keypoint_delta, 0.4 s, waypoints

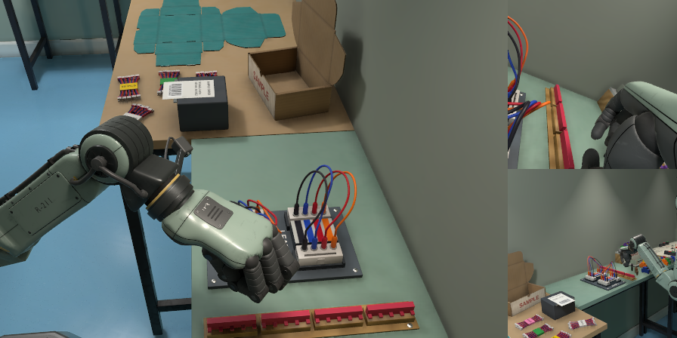R 10 544 410, 26 96 -13, 87 -29 -41, 6, tips 22 38 129, 24 75 131, 7 52 89, -13 49 79. Base. Camera 633, 0 64 77, 100 -1 0

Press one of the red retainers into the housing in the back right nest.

R529507491483504525476508500t500500500i500501500m500500500r500500500 B500500500
